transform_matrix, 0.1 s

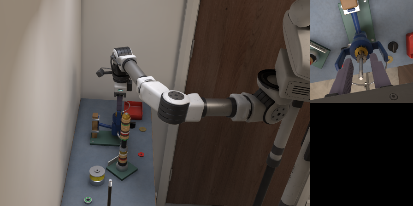R 786 -128 184, -1 0 -100, 18 -98 0, 30. Camera 544 1287 1189, 6 -82 -56, -98 -14 10
matrix: 0.984 0.175 -0.007 0.786 0.175 -0.984 0.002 -0.128 -0.007 -0.003 -1.000 0.184; gripper: 0.030

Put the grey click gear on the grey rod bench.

matrix: 0.984 0.175 -0.006 0.786 0.175 -0.985 0.002 -0.128 -0.006 -0.003 -1.000 0.173
